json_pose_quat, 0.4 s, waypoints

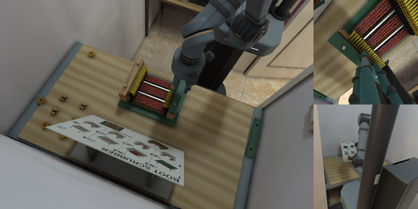R 481 -143 149, -1 0 -100, 0 -100 0, 41. Base. Camera 886 -120 838, -40 -11 -91, -37 93 5
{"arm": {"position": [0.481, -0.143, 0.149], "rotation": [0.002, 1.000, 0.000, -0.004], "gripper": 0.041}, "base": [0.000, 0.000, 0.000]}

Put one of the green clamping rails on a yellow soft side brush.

{"arm": {"position": [0.482, -0.143, 0.143], "rotation": [0.001, 1.000, -0.007, -0.004], "gripper": 0.031}, "base": [0.000, -0.001, 0.000]}
